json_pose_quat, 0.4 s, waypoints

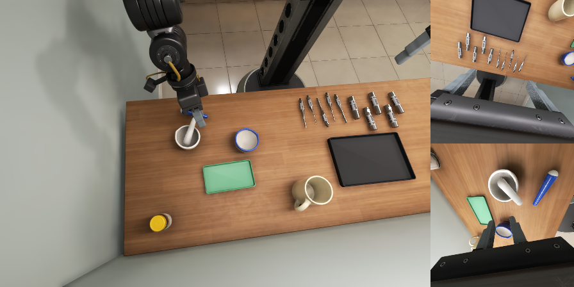R 504 -595 135, 34 25 -91, -93 -5 -36, 32. L 484 -80 311, 0 0 -100, 0 -100 0, 110. Camera 748 -609 647, -30 9 -95, 12 99 5
{"right": {"position": [0.504, -0.595, 0.135], "rotation": [0.211, -0.725, 0.655, -0.044], "gripper": 0.032}, "left": {"position": [0.484, -0.080, 0.311], "rotation": [0.001, -1.000, -0.001, 0.000], "gripper": 0.110}}

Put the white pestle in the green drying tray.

{"right": {"position": [0.511, -0.610, 0.122], "rotation": [0.100, -0.873, 0.477, -0.006]}, "left": {"position": [0.483, -0.080, 0.311]}}
